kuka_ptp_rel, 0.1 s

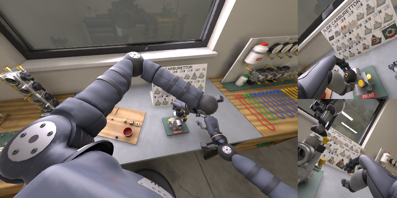R joints 46 43 -85 99 -61 -24 129, 566 -48 72, 50 51 -70, 63 34 70, 23, tips 15 28 124, 24 66 125, 6 66 126, -10 40 66, -21 39 60. L joints 92 15 -104 105 67 -107 143, 485 65 161, 0 0 -100, -60 -80 0, 38, tips 15 -19 124, 24 -72 125, 6 -72 125, -10 -42 56, -22 -42 51. Torso joints 722. Base. Head 32 48. Camera 117 42 632, 56 36 -74, 54 -84 0

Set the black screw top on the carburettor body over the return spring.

R: PTP_REL {A1 0.12, A2 0.06, A3 -0.07, A4 0.14, A5 0.26, A6 -0.04, A7 -0.19}
L: PTP_REL {A1 0.53, A2 -0.18, A3 -0.88, A4 -0.06, A5 0.42, A6 0.80, A7 0.34}
L: GRIP(23.1)
SET_torso({t1 -0.8})
